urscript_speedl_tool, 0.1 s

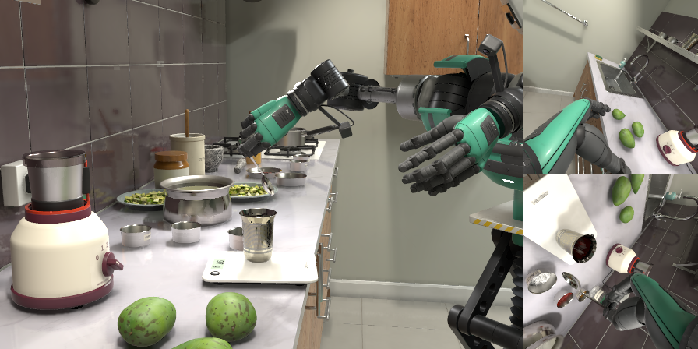R -31 180 1233, -62 48 61, -51 35 -79, 0, tips 15 40 124, 24 52 126, 7 52 125, -11 43 56, -22 42 51. L 217 141 872, -86 44 26, 21 -15 97, 96, tips 15 12 123, 21 -106 124, 4 -106 125, -13 -107 122, -28 -104 102. Camera 1318, 0 19 98, 100 0 0

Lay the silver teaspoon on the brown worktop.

speedl(in_tool([0.041, -0.074, 0.141, -0.11, 0.65, -0.13]), a=5) # right
rq_move(255) # right
set_thumb([0.000, 0.000, 0.000]) # right
set_index([0.000, 0.000, 0.000]) # right
set_middle([0.000, 0.000, 0.000]) # right
set_ring([0.000, 0.000, 0.000]) # right
set_little([0.000, 0.000, 0.000]) # right
speedl(in_tool([0.000, 0.000, 0.000, 0.00, 0.00, 0.00]), a=5) # left
rq_move(0) # left
set_thumb([0.000, 0.000, 0.000]) # left
set_index([0.000, 0.000, 0.000]) # left
set_middle([0.000, 0.000, 0.000]) # left
set_ring([0.000, 0.000, 0.000]) # left
set_little([0.000, 0.000, 0.000]) # left
